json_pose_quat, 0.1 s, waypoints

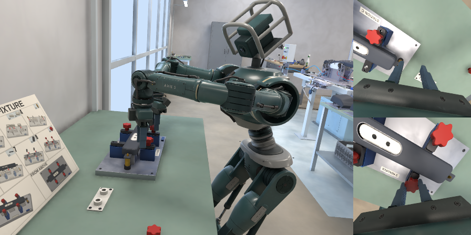R 452 -22 106, 0 0 -100, 43 -91 0, 29. L 530 234 139, 0 0 -100, -8 100 0, 43. Base. Camera 622 1113 482, -22 -94 -28, -98 21 7
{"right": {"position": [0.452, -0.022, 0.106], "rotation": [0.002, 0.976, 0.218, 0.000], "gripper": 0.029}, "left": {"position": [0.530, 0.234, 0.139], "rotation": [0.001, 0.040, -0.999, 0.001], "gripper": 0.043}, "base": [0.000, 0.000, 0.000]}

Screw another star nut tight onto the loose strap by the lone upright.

{"right": {"position": [0.452, -0.023, 0.106], "rotation": [0.001, 0.971, -0.237, -0.001], "gripper": 0.000}}
